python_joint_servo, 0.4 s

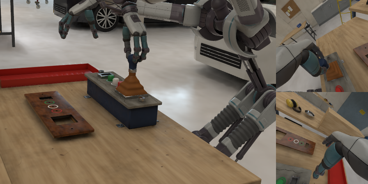R joints 126 30 -74 97 -119 91 -117, 821 -16 290, 0 0 -100, 100 0 0, 119, tips 21 -14 152, 30 130 154, 6 130 155. L joints -11 145 45 108 110 -103 160, 658 271 259, 1 0 -100, 29 -96 0, 36, tips 21 -29 153, 30 -85 155, 5 -84 154. Torso joints 348. Base. Camera 1107 1713 606, -30 -90 -31, -95 30 6
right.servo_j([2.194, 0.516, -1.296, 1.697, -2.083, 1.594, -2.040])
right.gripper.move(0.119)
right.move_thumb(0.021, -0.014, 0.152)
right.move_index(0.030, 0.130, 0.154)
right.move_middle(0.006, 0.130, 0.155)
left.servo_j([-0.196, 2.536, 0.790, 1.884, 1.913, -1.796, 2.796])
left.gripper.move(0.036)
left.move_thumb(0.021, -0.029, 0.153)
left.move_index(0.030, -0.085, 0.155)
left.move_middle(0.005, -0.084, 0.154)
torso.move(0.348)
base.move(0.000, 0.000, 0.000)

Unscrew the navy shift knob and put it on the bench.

left.servo_j([-0.193, 2.535, 0.792, 1.890, 1.901, -1.792, 2.775])
left.gripper.move(0.037)
left.move_thumb(0.021, -0.028, 0.153)
left.move_index(0.030, -0.087, 0.155)
left.move_middle(0.005, -0.086, 0.154)
